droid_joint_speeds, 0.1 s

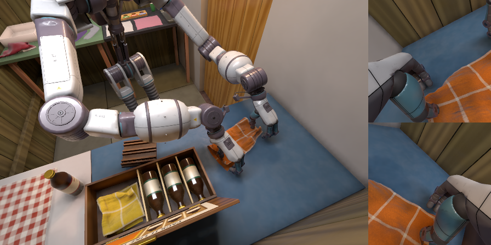R joints 77 31 -86 89 32 -67 76, 781 -61 30, -1 1 -100, 99 -10 -1, 50, tips 21 22 153, 30 93 154, 6 92 154. L joints 45 25 -32 89 22 -70 24, 794 168 34, 1 0 -100, -99 11 -1, 46, tips 22 -24 153, 30 -91 154, 6 -91 154. Torso joints 539. Base. Camera 898 -389 717, -47 40 -79, 70 71 -6

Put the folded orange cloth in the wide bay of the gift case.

[0.10, 0.07, 0.07, 0.15, 0.16, -0.05, -0.21, 0.58, 0.000, 0.000, 0.000, 0.000, 0.000, 0.000, 0.000, 0.000, 0.000, 0.05, 0.04, 0.04, 0.15, 0.06, -0.18, 0.01, 0.61, 0.000, 0.000, 0.000, 0.000, 0.000, 0.000, 0.000, 0.000, 0.000, 0.000, 0.000, 0.000, 0.00]
